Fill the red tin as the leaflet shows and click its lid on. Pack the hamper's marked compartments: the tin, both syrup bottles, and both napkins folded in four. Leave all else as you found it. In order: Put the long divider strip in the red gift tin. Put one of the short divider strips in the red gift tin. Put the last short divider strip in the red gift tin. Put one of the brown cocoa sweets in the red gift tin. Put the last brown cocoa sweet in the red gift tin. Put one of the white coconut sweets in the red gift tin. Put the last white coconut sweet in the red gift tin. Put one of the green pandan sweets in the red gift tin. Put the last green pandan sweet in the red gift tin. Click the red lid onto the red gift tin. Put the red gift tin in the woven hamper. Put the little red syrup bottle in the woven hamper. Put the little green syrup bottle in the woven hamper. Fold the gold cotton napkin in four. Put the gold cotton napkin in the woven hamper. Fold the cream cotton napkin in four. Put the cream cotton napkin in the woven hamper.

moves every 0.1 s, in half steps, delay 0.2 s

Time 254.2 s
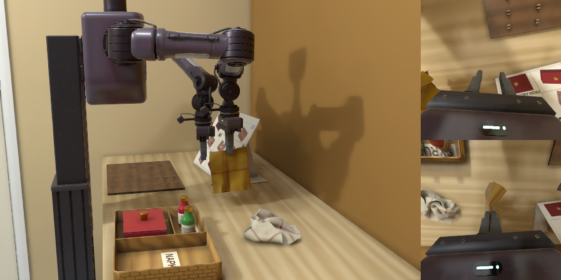C511 R516593661500600500473500596003e518501591 L494609713500600500504500600039e457499763

hold
hold
hold
hold
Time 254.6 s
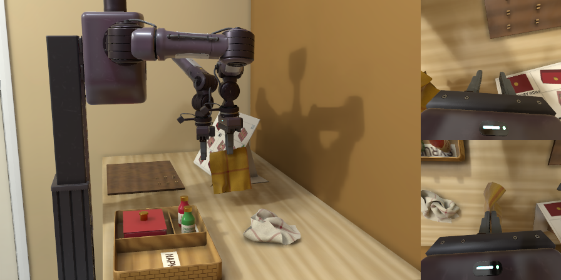C511 R516593661500600500473500596003e518501591 L494609713500600500504500600039e457499763

hold
hold
hold
hold
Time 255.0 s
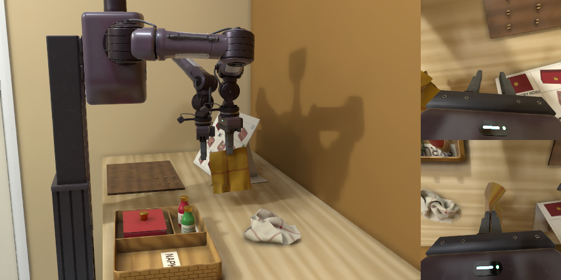C511 R516593661500600500473500596003e518501591 L494609713500600500504500600039e457499763

hold
hold
hold
hold
hold
